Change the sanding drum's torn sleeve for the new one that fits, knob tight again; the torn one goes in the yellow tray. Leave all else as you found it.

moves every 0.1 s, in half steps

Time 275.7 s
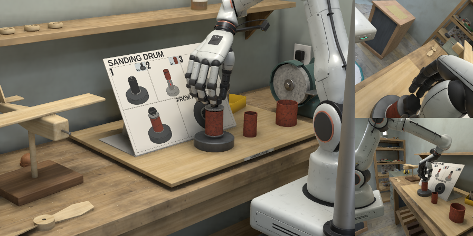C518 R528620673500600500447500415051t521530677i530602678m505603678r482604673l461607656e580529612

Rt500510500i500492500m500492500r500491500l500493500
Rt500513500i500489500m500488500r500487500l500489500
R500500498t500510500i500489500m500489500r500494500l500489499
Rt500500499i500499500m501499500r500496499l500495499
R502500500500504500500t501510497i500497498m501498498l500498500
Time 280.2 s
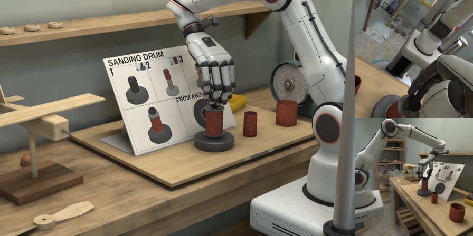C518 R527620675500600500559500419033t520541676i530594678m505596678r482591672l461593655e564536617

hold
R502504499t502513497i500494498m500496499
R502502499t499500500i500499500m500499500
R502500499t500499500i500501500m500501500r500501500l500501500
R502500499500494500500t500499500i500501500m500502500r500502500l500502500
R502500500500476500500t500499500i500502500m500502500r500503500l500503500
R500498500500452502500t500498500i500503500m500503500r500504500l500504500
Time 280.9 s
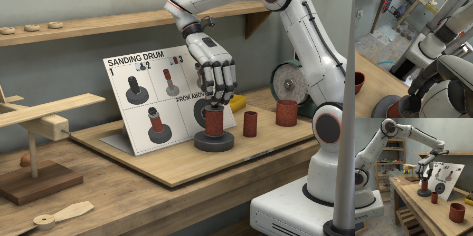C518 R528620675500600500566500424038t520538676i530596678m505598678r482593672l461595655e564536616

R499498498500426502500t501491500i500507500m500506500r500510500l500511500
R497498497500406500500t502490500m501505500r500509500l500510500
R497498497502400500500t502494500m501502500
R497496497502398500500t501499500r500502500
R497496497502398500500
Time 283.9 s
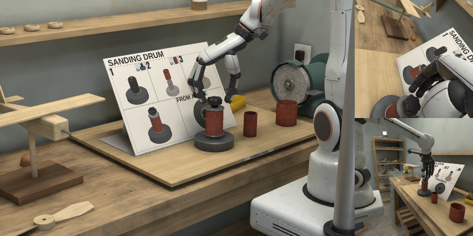C518 R527620672500600502400500491052t521530676i530603678m506603678r482603672l461606655e592520585

R505500503498408501500
R505500505498404500500
R503502505496402499500
R501502502496420499500
R501502502497444497500
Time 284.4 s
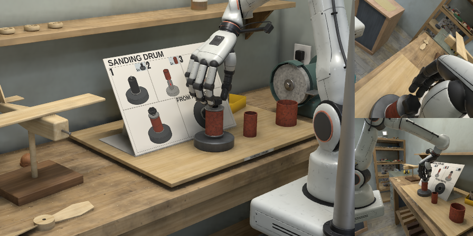C518 R528620673498600502440500420052t521530676i530603678m506603678r482603672l461606655e582527608

R502498500497470497500
R502498500497490497500
hold
R500500498
Rt500502500i500498500m500497500r500498500l500497500
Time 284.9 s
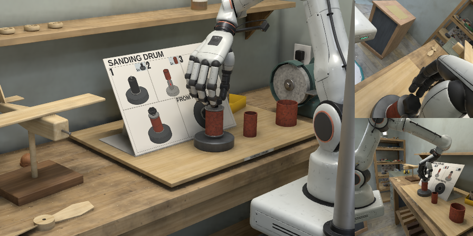C518 R528620673500600500447500415052t521530676i530603678m506603678r482603672l461606655e580529612

Rt500508500i500492500m500491500r500492500l500492500
Rt500511500i500489500m500488500r500489500l500488500
Rt500510500i500489500m500489500r500489500l501489500
Rt500508500i500499500m500501499r500495500l501494500
Rt501506498i500497499m500497498r500498500
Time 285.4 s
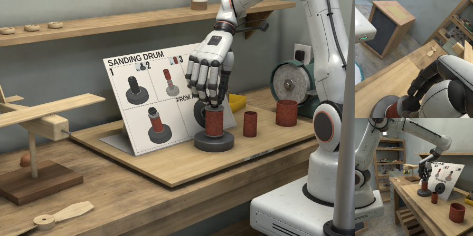C518 R528620673500600500447500415035t521539677i530595678m506597679r482591672l461593655e580529612

R504500501500504500500t501516495i499492497m500494497
R500502498500524500500t501516495i499490497m500491497
R501504496500546500500t501514496
R501502496500572500500t501517496i499489498m500491498r500498500l500499500
R499502496502592500500t501520495i499488497m501490498
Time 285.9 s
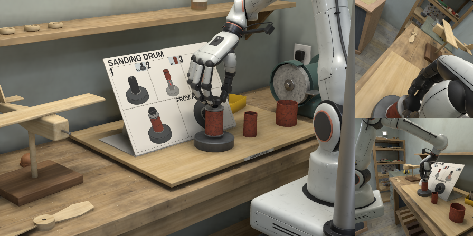C518 R528621672501600499416500445033t522540676i530594678m505595678r482590672l461592655e584526606

R499502496502596500500t502523494i499486497
R499502496502596500500t502524493m501490497
R499502498504588501500
R499502498504582501500
R499502498502570499500
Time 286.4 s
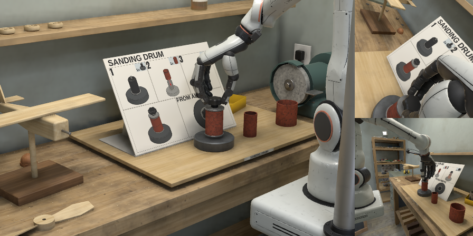C518 R526620672500600499404500527033t522540676i530593678m506595678r482589672l461592655e593520581

R499502498502562499500
R500504498502556499500
R500504498502550499500
R500504498502544499500
R500504500502540499500
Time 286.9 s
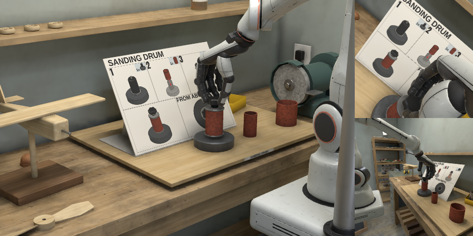C518 R526620672499600500428500569033t522540676i530593678m506595678r482589672l461592655e599520568

R500504500501536496500
R500504500501534496500
R500504500500534498500
R502504500499534498500
R502506500499536498500
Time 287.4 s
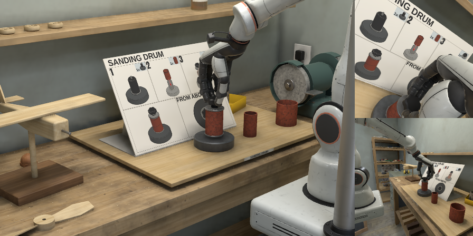C518 R525620672499600500456500590033t522540676i530593678m506595678r482589672l461592655e602521566

R500506500501538496500t501525493i500487496
R502506500499544496500
R501506502499550496500
R501506502499556496500
R501506502499568498500
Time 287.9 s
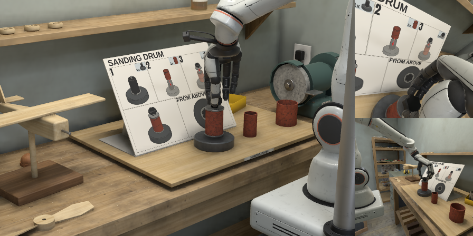C518 R525620673499600500502500600033t521540676i531593678m506595678r482589672l461592655e600520571

R503506505499580498500
R503506505499590496500
R503506505497598495500
R505506505497600495500
R505506505497602497500
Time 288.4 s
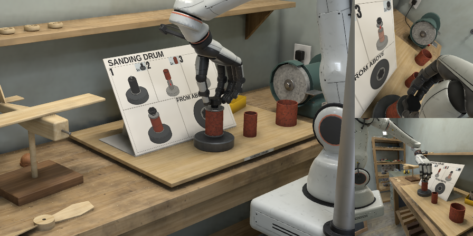C518 R525620674499600501573500568033t521539676i531592678m506595678r482589672l461592655e581522587

R505506505497602497500
R507506504497600497500
R507506504497600497500
R508508502496602499500
R508508502496602499500
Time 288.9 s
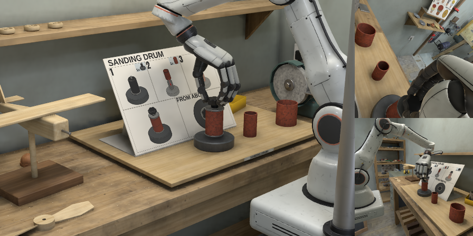C518 R527620675500600501594500467033t520539676i531592678m506595678r482589672l461592655e564531606

R508506500498600500500
R506506500498584500500
R506506500498564501500t505525493
R504506499498536501500
hold
